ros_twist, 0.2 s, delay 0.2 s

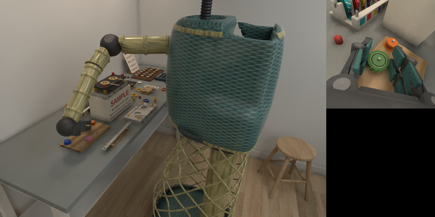R 615 207 896, 38 -77 -52, -90 -43 -1, 43. Base. Camera -202 945 1575, 36 -80 -49, -91 -42 2

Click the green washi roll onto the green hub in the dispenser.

twist: {linear: {x: 0.000, y: 0.000, z: 0.000}, angular: {x: 0.00, y: 0.00, z: 0.00}}
gripper: {position: 0.031}
cmd_vel: {linear: {x: 0.000, y: 0.000}, angular: {z: 0.00}}
